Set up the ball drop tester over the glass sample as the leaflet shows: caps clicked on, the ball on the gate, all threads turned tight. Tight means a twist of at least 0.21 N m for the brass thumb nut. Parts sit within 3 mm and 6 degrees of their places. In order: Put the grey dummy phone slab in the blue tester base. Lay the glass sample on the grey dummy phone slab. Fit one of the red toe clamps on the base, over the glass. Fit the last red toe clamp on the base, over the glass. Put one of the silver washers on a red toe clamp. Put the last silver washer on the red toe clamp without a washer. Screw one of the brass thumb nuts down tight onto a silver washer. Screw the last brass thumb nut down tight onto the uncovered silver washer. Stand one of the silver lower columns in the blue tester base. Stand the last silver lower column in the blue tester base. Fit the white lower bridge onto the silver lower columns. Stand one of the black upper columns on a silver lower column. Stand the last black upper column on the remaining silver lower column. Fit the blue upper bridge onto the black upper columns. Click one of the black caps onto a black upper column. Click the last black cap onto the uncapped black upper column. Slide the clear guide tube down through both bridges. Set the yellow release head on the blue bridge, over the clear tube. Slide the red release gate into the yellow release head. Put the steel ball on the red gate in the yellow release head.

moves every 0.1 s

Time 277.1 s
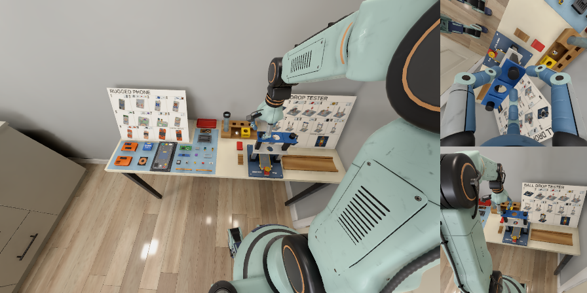C557 R549617345501600501503499600049t500468647i528516647m472516647e553510270

R483493524500484500500
R474499536500478500500
R468504545500474500500
R465509548500472500500
R463513548500470500500
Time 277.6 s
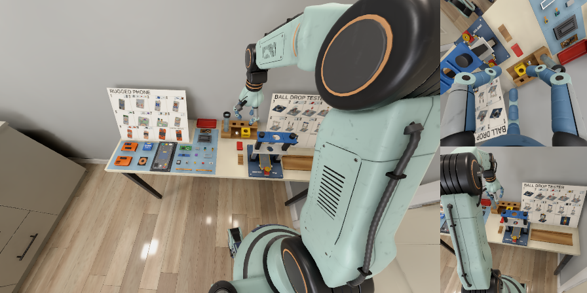C557 R534618366501600500458500591049t500468647i528516647m472516647e548518286

R463516547500470501500
R464519545501472501500
R466521543501474501500
R472520535501477500500
R480518524501483500500
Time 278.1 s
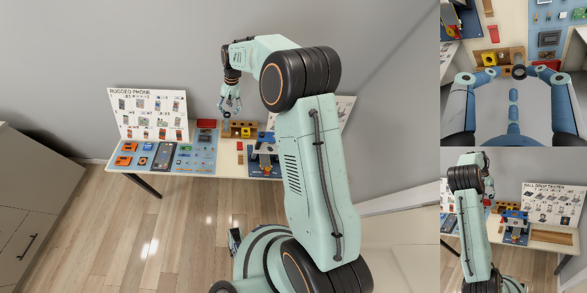C557 R518627387501600500423501563049t500468647i528516647m472516647e538539307

R488513514501489501500
hold
hold
R500500500501500500500
hold
